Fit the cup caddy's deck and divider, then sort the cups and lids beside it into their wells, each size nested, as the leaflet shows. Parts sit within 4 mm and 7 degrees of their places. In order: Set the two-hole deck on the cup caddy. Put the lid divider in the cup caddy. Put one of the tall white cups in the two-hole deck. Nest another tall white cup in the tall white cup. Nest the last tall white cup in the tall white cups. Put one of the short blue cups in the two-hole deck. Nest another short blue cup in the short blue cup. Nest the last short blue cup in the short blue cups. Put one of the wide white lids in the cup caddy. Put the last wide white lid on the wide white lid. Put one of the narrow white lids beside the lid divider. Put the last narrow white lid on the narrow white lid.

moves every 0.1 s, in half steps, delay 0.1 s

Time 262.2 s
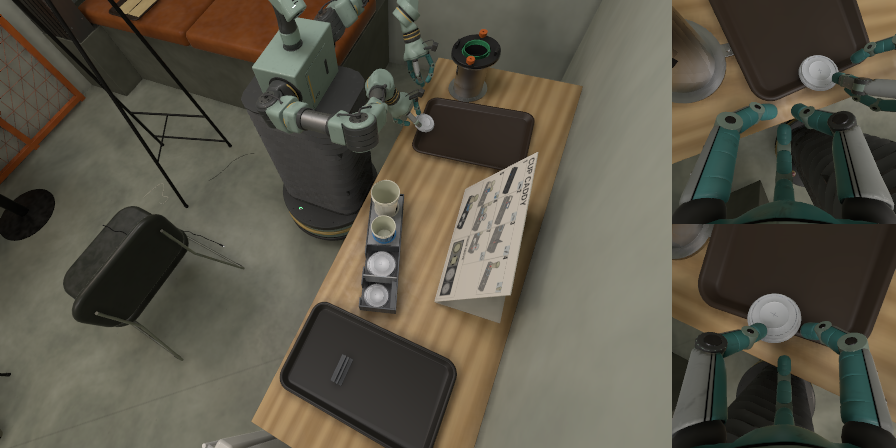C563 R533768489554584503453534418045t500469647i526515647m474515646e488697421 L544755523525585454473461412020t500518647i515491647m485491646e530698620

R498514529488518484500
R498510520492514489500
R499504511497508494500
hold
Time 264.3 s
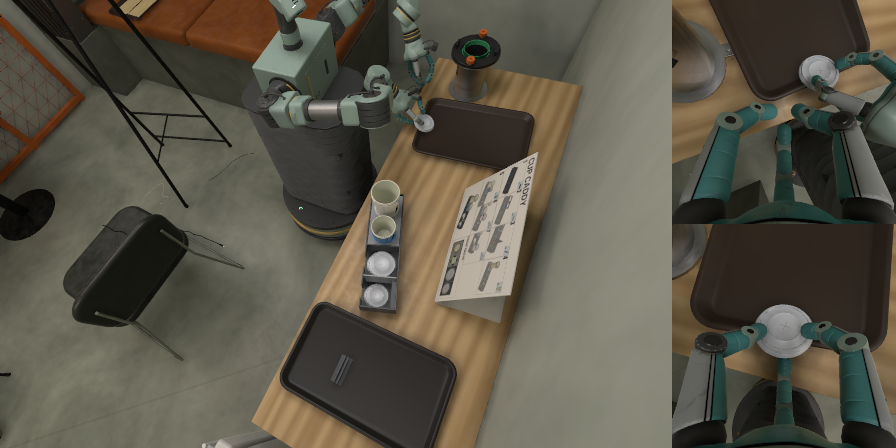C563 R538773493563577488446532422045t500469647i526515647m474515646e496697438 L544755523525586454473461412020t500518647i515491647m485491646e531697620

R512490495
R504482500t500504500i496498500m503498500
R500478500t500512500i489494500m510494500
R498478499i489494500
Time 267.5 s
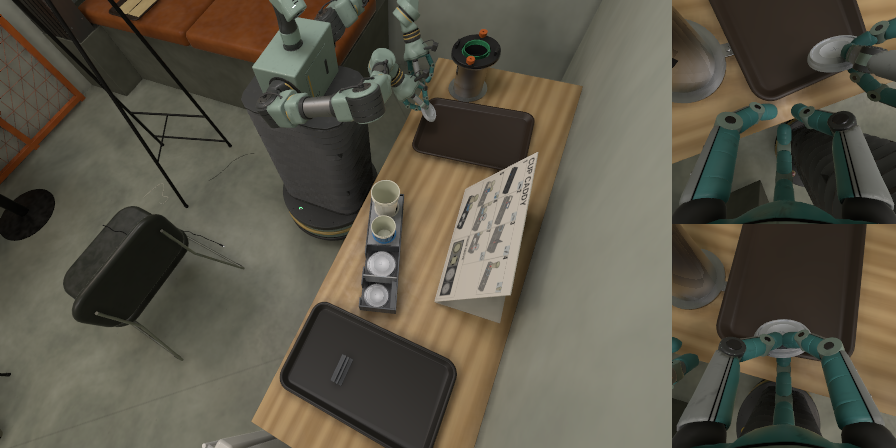C563 R542753491563577488446532422002t500491644i507502643m490505644e491686434 L544755523525586454473461412020t500518647i515491647m485491646e531697620

R487380465500498500500
R479390443500498500500
R473410421
R465442398500498500500
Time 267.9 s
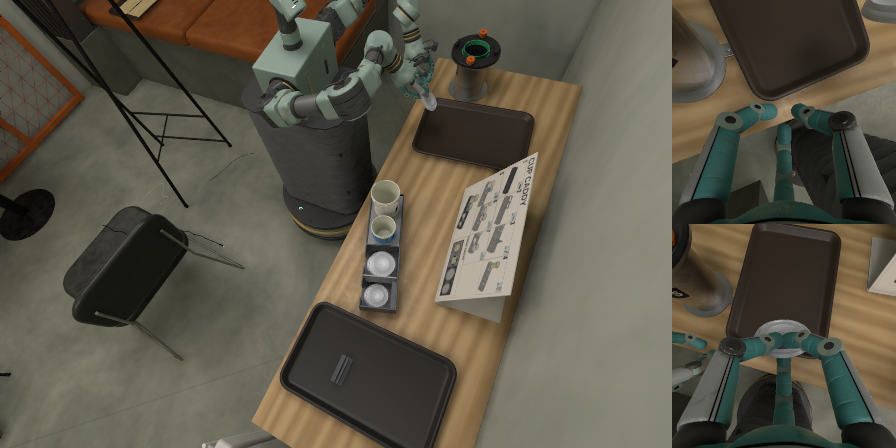C563 R540733484563577489447532421002t500491644i506502643m490505644e482674428 L544755523525586454473461412020t500518647i515491647m485491646e531697620

R461468385501498498500
R458486377
R458494374500498500500
R458496377
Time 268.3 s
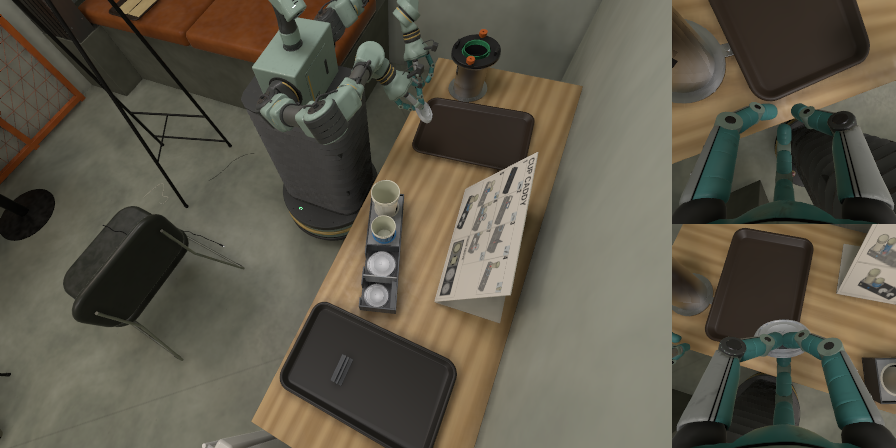C563 R533727463564576490449533421002t500491644i506502643m490506644e466673410 L544755523525586454473461412020t500518647i515491647m485491646e531698620

R457498376500498500500i492501497m511493494e392536413
R458498377500498500500e388538422
R457498376e386542430
R458498377e390546442
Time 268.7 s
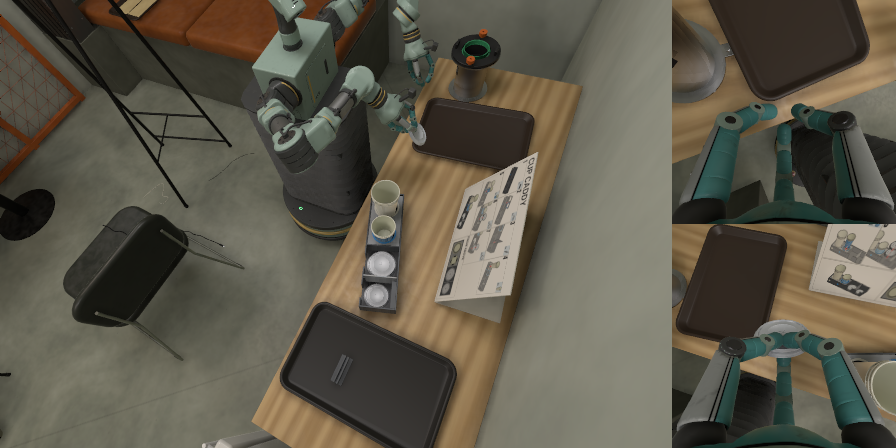C563 R525727441564576491450533420002t500491644i506502643m490506645e446679393 L544755523525586454473461412020t500518647i515491647m485491646e530698620

R458498377502500501500e391552449
R458498377500498500500e394552460
R458498377500498500500e398550469
R458496377m512493493e407546478
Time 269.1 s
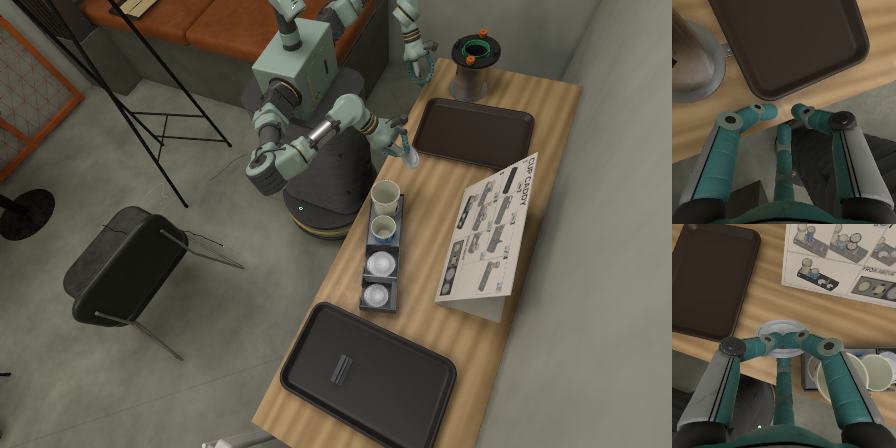C563 R518727418564577492451533420002t500491644i506502643m490506645e425688384 L544755523525586454473461412020t500518647i515491647m485491646e530698620

R458496377e415542485
R458498377500498500500
R458498377
R458496377
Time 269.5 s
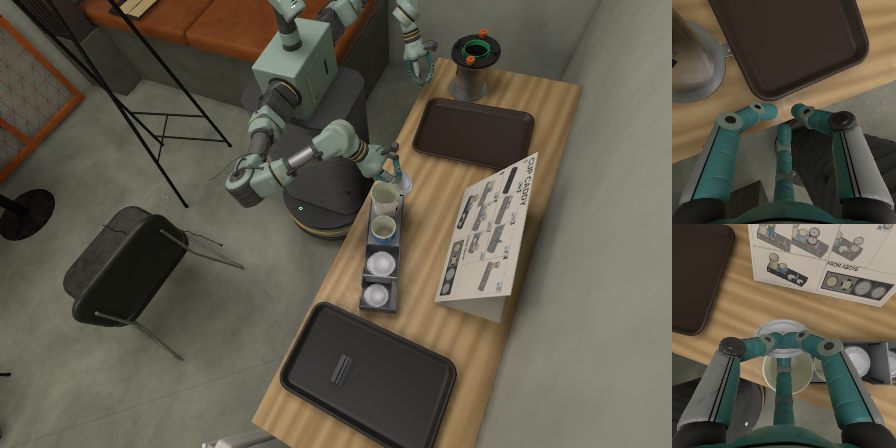C563 R510727395564577493451533419002t500491644i506502643m490506645e408697380 L544755523525586455473461412020t500518647i515491647m485491646e530698620

R458496377
R459496379500498500500
R459498379t499504498i492501496m512492492
R459498379
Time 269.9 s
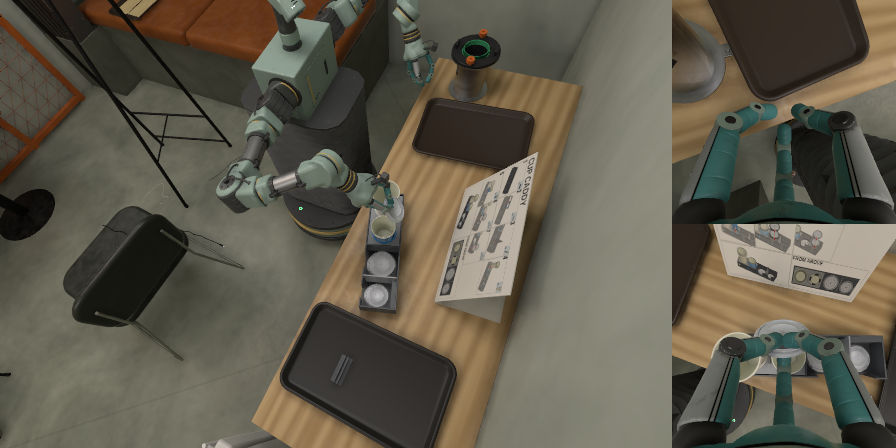C563 R503727373564577494452534419002t500491644i506503643m490506645e399703380 L544755523525586455473461412020t500518647i515491647m485491646e530698620

R458498377
R457496378500498500500t500505498i493497496m510494495
R459498379
R460506382e524486497
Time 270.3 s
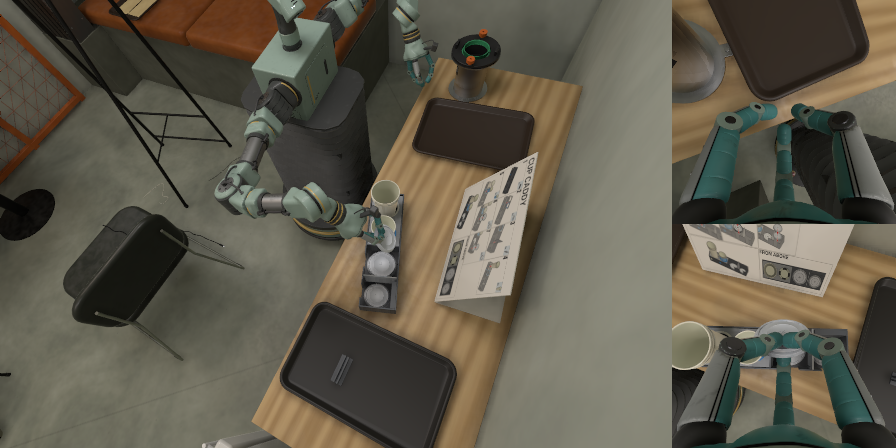C563 R495727350564577496453535419002t500491644i507502643m490505645e397705380 L544755523525586455473461412020t500518647i515491647m485491646e530698620

R461518385497498501500
R466542399
R471568420498498499500
R482580446
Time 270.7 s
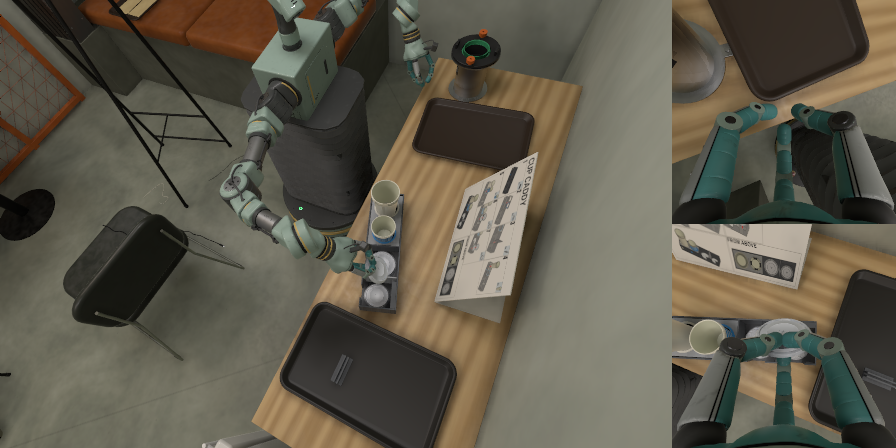C563 R489733329564577496454534418002t500491644i507502643m490505645e401704380 L544755523525586455473461412020t500518647i515491647m485491646e531697620

R488576468
R493562487
R495546497
R497524501t500505497i492499496m510494494
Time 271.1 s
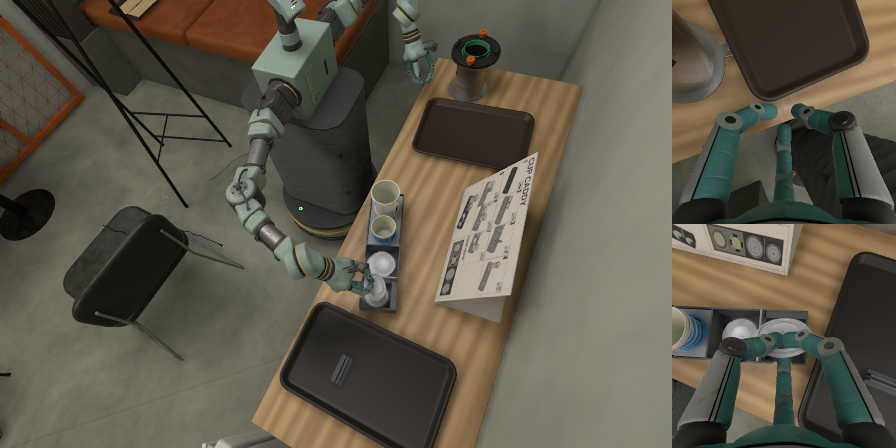C563 R486748323564576497455534418002t500491644i507502643m490505645e403709379 L544755523525586455473461412020t500518647i515491647m485491646e530698620

R499508502
hold
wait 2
R500496504500498500500
hold
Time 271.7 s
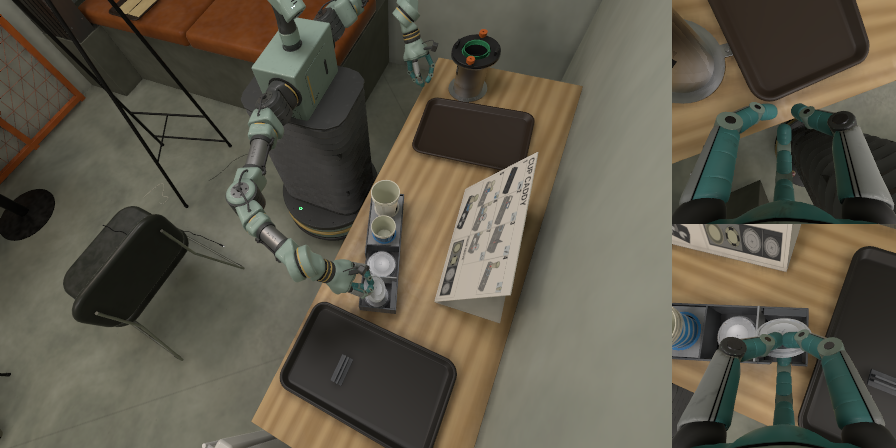C563 R486749323564576496455534418002t500491644i507502643m490506645e402710379 L544755523525586455473461412020t500518647i515491647m485491646e530698620

hold
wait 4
R499494506
hold
Ri492500496m510493493
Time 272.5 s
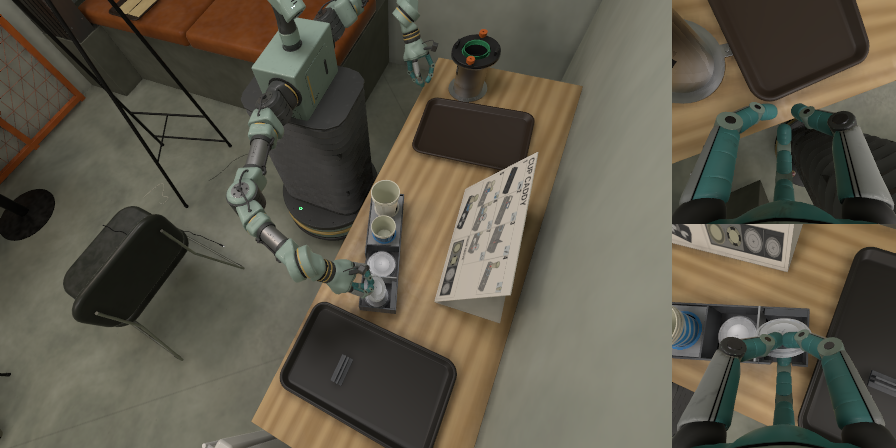C563 R487749323564576497456534417002t500491644i507502643m490506645e403710379 L544755523525586455473461412020t500518647i515491647m485491646e531698620

hold
hold
R500512504
R498528504
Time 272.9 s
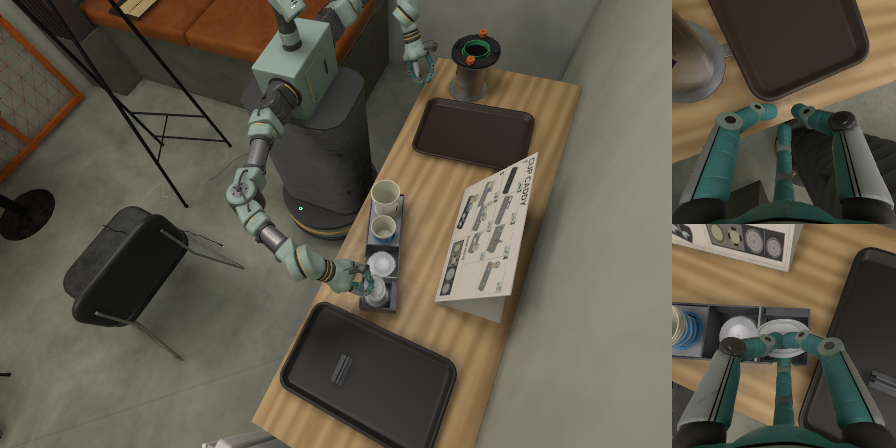C563 R487749324565576497456534417002t500491644i507502643m490505645e402710379 L544755523525586455473461412020t500518647i515491647m485491646e531697620

R498540504
R498542504502500501500
R498540504
R498538504
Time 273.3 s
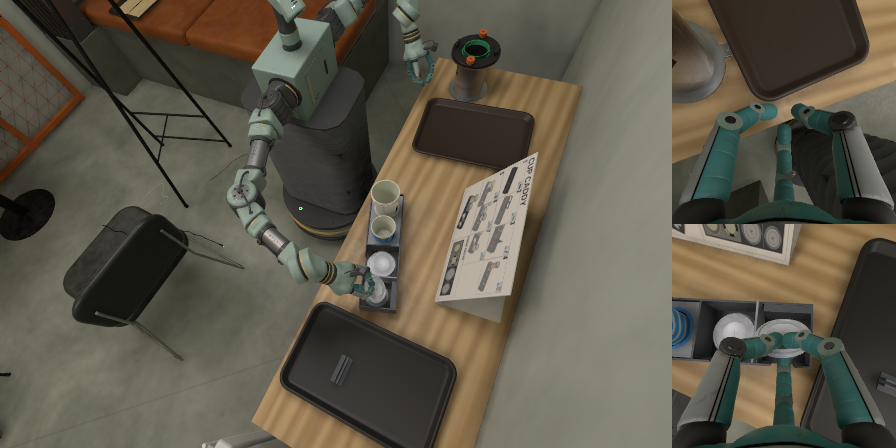C563 R487756324564577497456535417002t500491644i507502643m490505645e402712379 L544755523525586455473461412020t500518647i515491647m485491646e531698620

R498534504
R498532504t500504498i494500497m508495495
R498522504499498497500t500501499i498500499m503498498
R498512504501496494500t500499500i501500500m499500500
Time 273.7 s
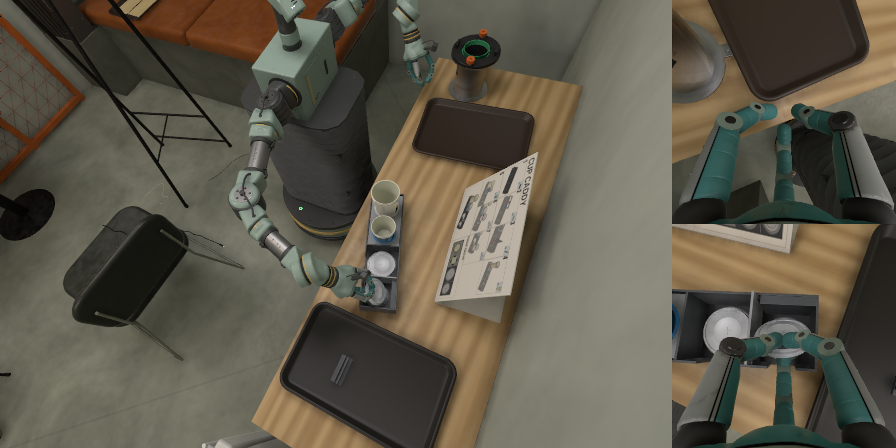C563 R487763324564577498455535418002t500491644i507502643m490506645e402714378 L544755523525586455473461412020t500518647i515491647m485491646e531698620

R498508504503494490500t500498500i502501500m498501500
R498510504506492489500t500497500i503502500m498501500
R497512505506490489500t500496500i504503500m497502500
R497512505503490490500t500486501i513509502m489507501
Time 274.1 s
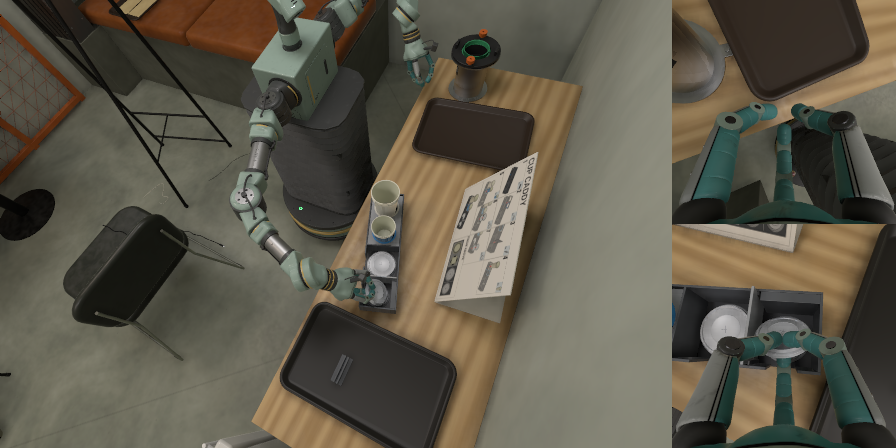C563 R486766324568574501460538417007t500489644i508503643m488507645e402716378 L543755523525586455473461412020t500518647i515491647m485491646e530698620

R495510504502492492500t500483502i515510503m487508501
R493508505i514509503
R491508504i508506502
R490508506501500498500t500497501i504503501
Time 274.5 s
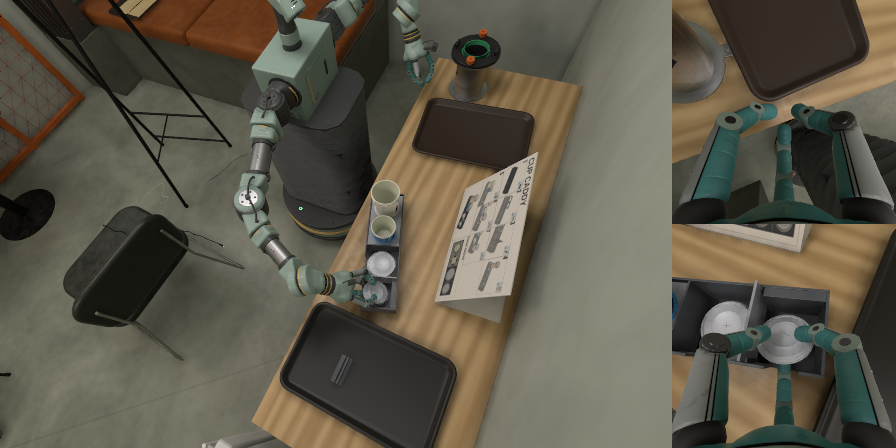C563 R486768325571570506466542416037t500473646i522512646m477514646e403718378 L544755523525586455473461412020t500518647i515491647m485491646e530698620

R488508505
R486506504t500499500
R486504504
R486502504
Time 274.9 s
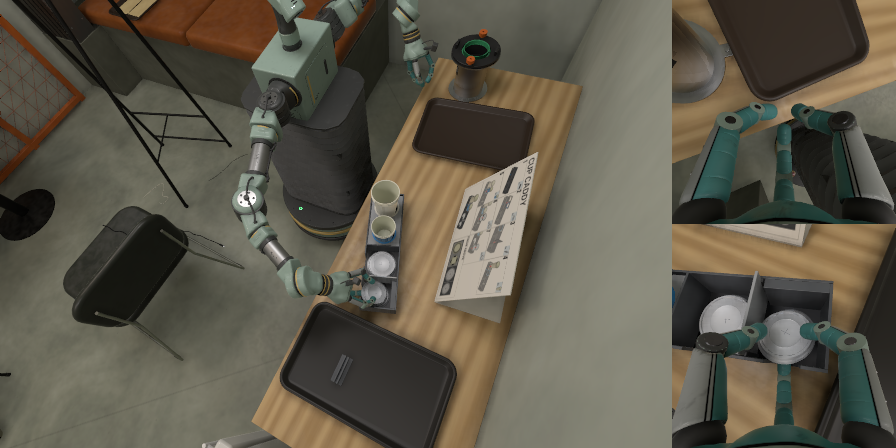C563 R484771325572570507467543416044t500470647i526515647m474515646e402719379 L544755523525586455473461412020t500518647i515491647m485491646e530698620

R485502506
R484502505
R482500504
R484500505
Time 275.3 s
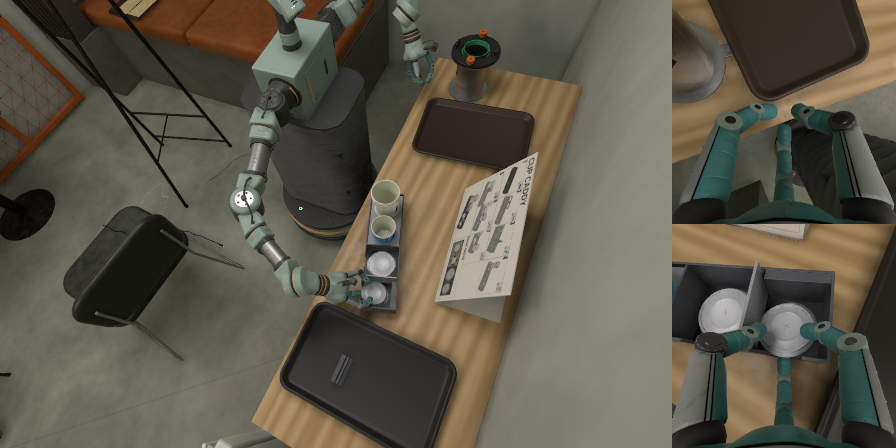C563 R482772326572570507467543416044t500470646i526515647m474515646e399719379 L544755523525586455473461412020t500518647i515491647m485491646e530698620

hold
R495498504
hold
hold
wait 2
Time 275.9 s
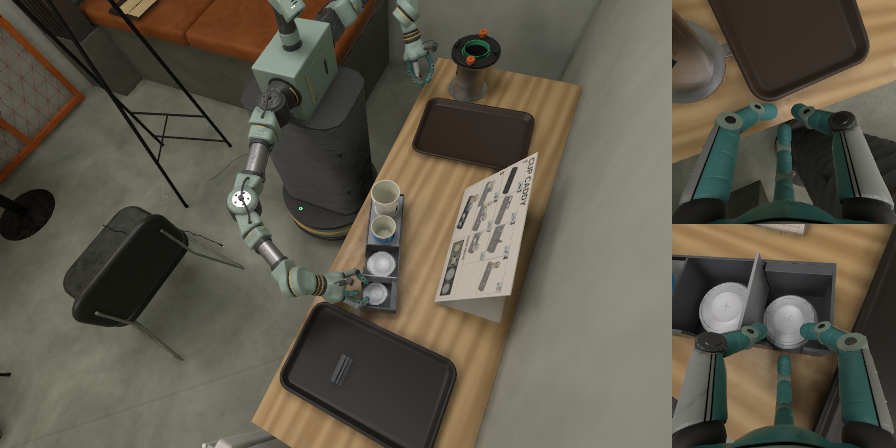C563 R480772326572570507467543416044t500470646i526515647m474515646e397720379 L544755523525586455473461412020t500518647i515491647m485491646e530698620

hold
R504496505
R511494506
R515494506
R513494505
R511494501498498499500
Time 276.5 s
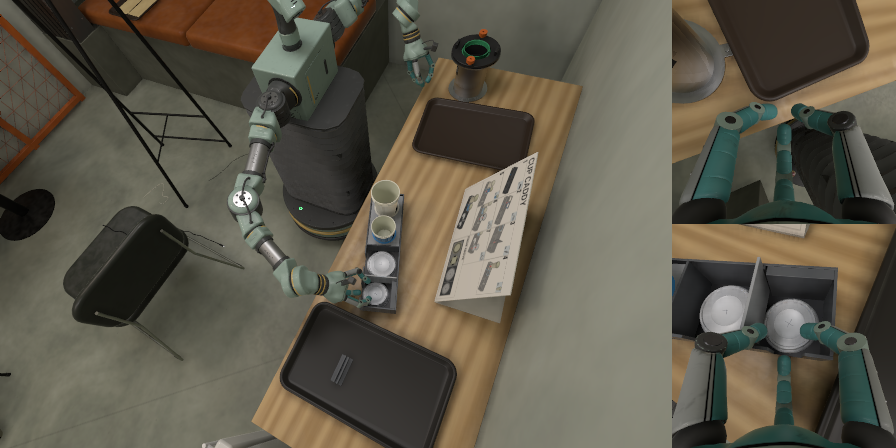C563 R481772326572570507467543416044t500470646i526515647m474515646e398719379 L544755523525586455473461412020t500518647i515491647m485491646e531698620

R506496497
R506496494
R505496496
R504496497
